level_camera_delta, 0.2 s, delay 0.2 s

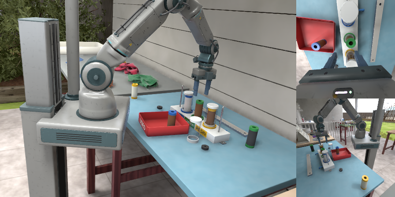R 285 370 1163, -1 100 0, 89 1 45, 57. Base. Camera 557, 3 34 94, 100 -7 0

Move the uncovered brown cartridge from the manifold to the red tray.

R508559531500500500500 B500500500
